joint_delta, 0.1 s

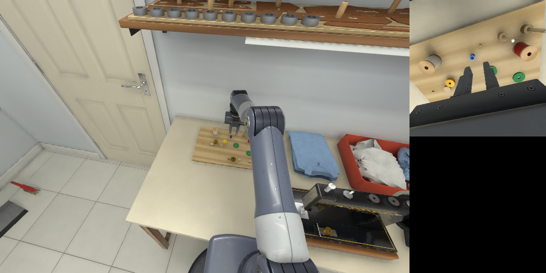R joints -13 73 35 -1 72 11, 695 140 75, 0 -2 -100, 3 -100 2, 24. Torso joints 542. Base. Camera 20 170 766, 65 13 -75, 20 -98 0

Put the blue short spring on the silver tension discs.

R495532445505523502500
